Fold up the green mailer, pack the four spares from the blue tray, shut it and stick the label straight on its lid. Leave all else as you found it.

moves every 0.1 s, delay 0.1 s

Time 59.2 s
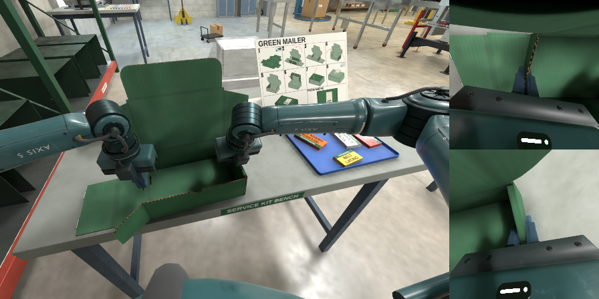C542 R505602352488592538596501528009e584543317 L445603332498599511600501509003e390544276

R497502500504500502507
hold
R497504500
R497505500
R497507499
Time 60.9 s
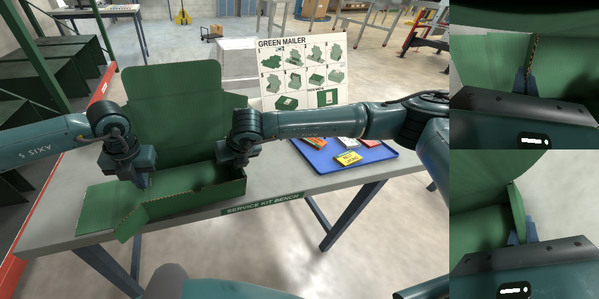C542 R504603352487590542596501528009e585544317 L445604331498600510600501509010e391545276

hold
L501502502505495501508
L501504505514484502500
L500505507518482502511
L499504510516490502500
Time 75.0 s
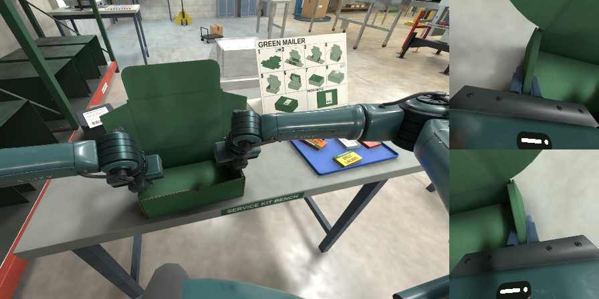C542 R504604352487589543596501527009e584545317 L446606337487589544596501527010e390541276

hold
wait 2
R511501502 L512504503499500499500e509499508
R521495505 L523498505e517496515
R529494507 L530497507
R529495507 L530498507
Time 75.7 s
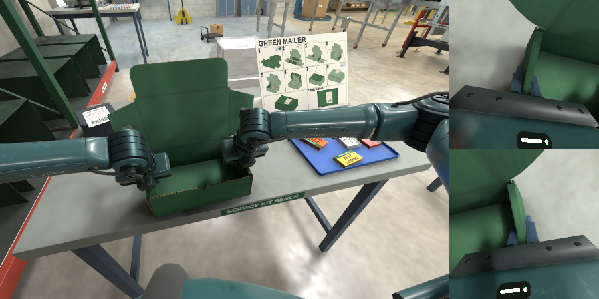C542 R511602353488590542596501527009e591543313 L454605338488590543596500527010e395539280

R522500505e517494490 L523502506
R514503503e511497493 L515505504
R506502501e504499497 L507504502
hold
R500501499
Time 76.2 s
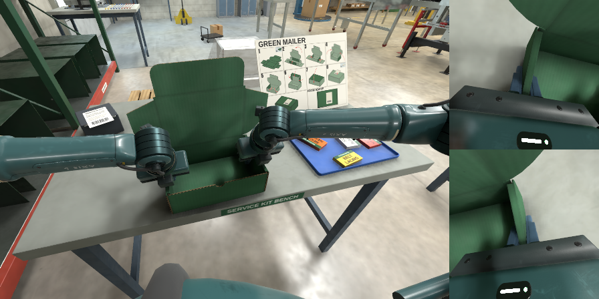C542 R519604355487590543596501527009e596542310 L461606340488589543596500527009e402540285

hold
L500500500500500500500
hold
R499500500499499500500
hold
R500500500499499500521 L500500501500500500521
R500501499
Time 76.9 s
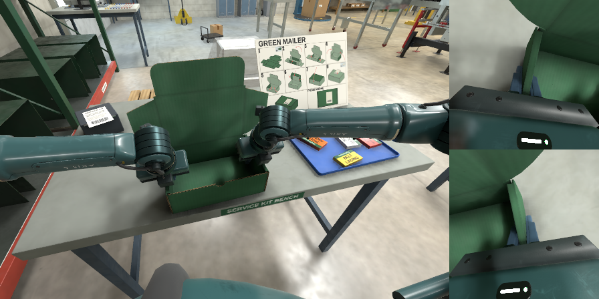C542 R518604355487590542596501528010e596542310 L461606340488589543596500527009e402540284

hold
R500501500500500500500
R500499500 L500500499
R502487493 L502488492
R505471484 L504473484
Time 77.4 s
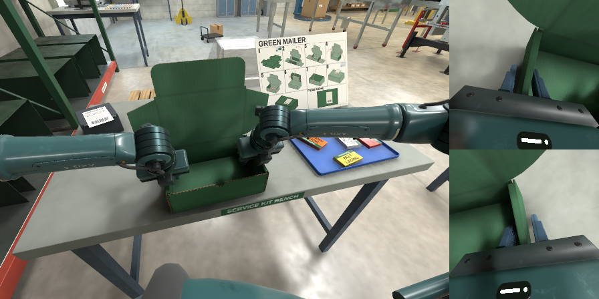C542 R519603355487590542596501528030e597541310 L461605340488589543596500527030e401539284

R506461480 L506463479
R507460479499501500540 L505462479499499500510
R520460486497511502540 L500468483497492496500
R536461493494523504540 L494475486494482491500
R548473503491530504540 L489479488493477488500
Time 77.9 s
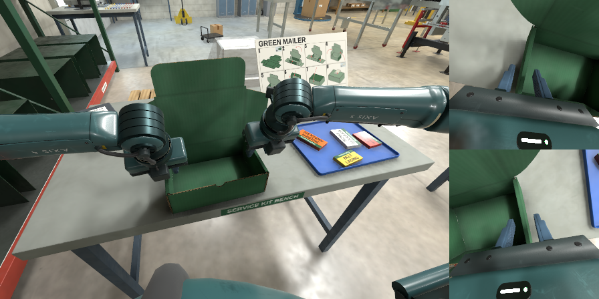C542 R526583346489591541598503518049e606534303 L463587330489591540594497535040e398531282

R555488513490531504540 L488481489493475487500
R557500520491532504540 L486483490492475487500
R557507522492531505538e516501482 L484484490492475487500
R555511523491531504500 L481486490492476487500
R555511524491531504500 L479488490493476487500
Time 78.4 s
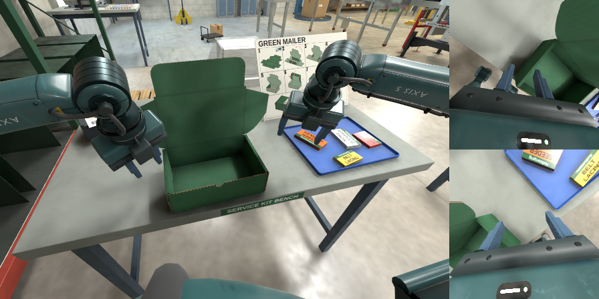C542 R554580354501596528592511461094e615534294 L455578324497597523566484574040e390530275

R554512523492531504500 L478491491493476487500
R554511523492531504500 L478491492492476487500
R554511523492531504500 L478491492492476487500
R552511523492530504500 L477492492492476487500
R542508518492530504500 L477493492493475488500
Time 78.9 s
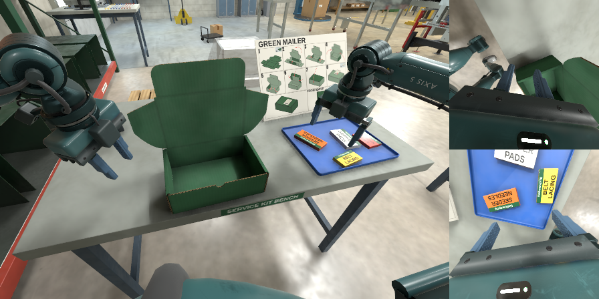C542 R583586366503600509554506416110e614536294 L443572319514598512523485596040e379533263

R528505512492530504500 L477493492493475488500
R514503506495521502500 L477493492492476487500
L477493493493477487500
L484495495495484491500
hold
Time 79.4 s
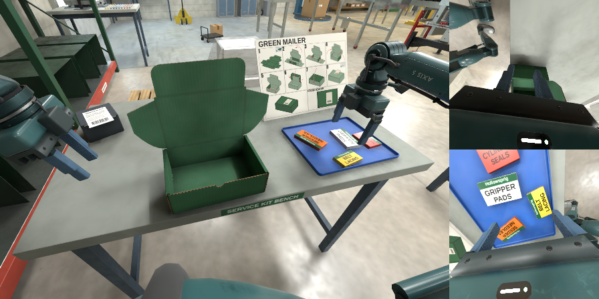C542 R594588371499600499521499402110e611537298 L431569315532594509477498597040e372535250

hold
hold
hold
hold
L500500499
R500499500 L500499499
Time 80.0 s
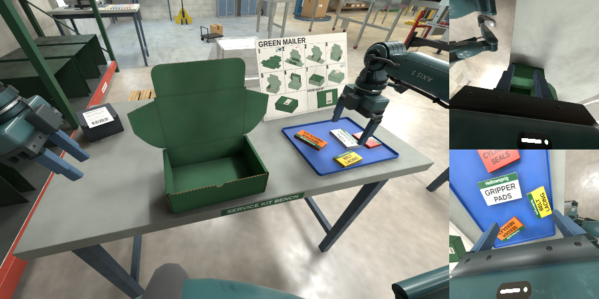C542 R594588371499600499522500402110e611537298 L430568315533594509475500597040e372535250

L499499499
hold
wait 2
B501499500
B507493500
B515484499
